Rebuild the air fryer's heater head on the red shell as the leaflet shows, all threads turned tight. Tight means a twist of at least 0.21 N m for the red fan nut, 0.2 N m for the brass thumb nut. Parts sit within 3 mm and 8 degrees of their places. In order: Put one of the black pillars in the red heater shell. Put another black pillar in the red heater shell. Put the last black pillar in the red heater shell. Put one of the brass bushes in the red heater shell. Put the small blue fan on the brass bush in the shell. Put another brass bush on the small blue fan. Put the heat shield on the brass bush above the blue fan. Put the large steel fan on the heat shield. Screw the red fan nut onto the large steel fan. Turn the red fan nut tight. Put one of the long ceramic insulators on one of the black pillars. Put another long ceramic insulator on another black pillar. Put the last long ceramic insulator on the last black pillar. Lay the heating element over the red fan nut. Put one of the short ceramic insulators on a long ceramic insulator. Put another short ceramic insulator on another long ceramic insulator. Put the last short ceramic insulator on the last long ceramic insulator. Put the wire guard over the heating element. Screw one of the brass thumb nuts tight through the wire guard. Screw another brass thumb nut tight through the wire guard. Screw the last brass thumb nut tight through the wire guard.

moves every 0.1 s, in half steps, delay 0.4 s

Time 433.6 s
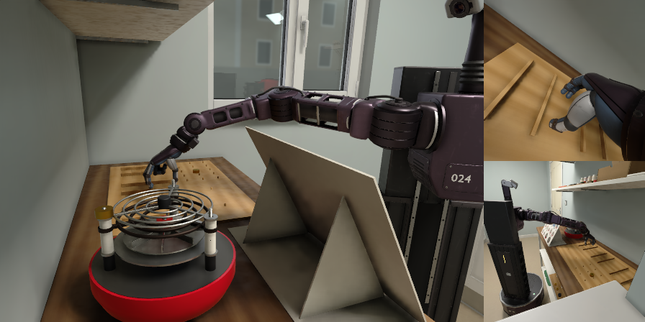C515 R441578467501600495402499480051t512507604i520572605m505571605r492534556l482533550e528519480

B485487452
B480483438
B478481431
B478481430
R503496496 B479482434
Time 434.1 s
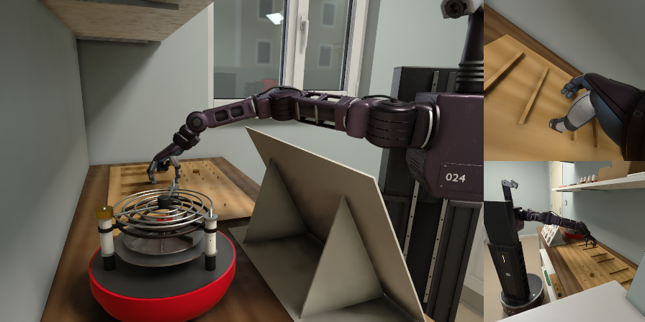C515 R441578484500600495401500488051t512507604i520572605m505571605r492534556l482533550e529519491

B482485444
B487489458
B493494477
hold
hold
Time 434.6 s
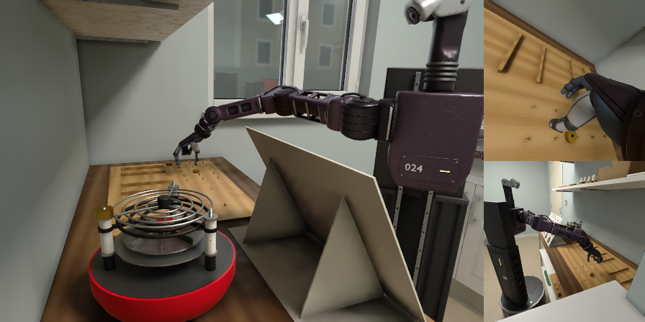C515 R450578539499600495401499511051t512507604i520572605m505571605r492534556l482533550e537519525

hold
hold
hold
hold
hold
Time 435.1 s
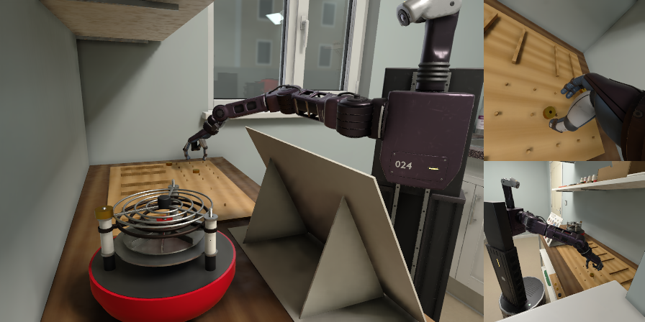C515 R453578547499600495401499515051t512507604i520572605m505571605r492534556l482533550e539519530

hold
R500516498t500506500i500494500m500495500
R500534498
R498546498i500494500m500495500
R498546498t500504500i500495500m500495500
R500538496t500504500i500495500m500496500
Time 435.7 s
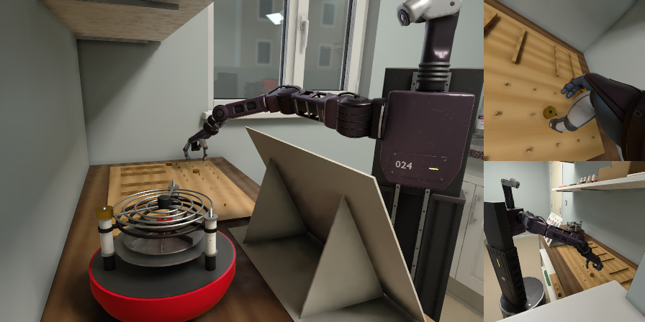C515 R453579548499600495401499515049t513509604i520570605m505570605r492534556l482533550e539519530

R502526496t500504500i500495500m500496500
R502514496t500504500i500496500m500496500
Rt500504500i500496500m500496500
Ri500496500m500496500
Rt500504500i500496500m500496500
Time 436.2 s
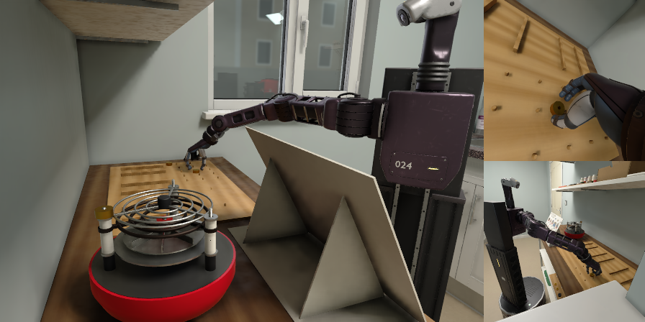C515 R452589548499600495401500515033t513516604i520561605m505563605r492534556l482533550e537526530

Rt500504500i500496500m500496500
Rt500504500i500496500m500496500
R502498498t500499500i499500500m500496500
Rt500504499i499498499m500499499
Rt501512497i499495498m500497498r500500498l500500498
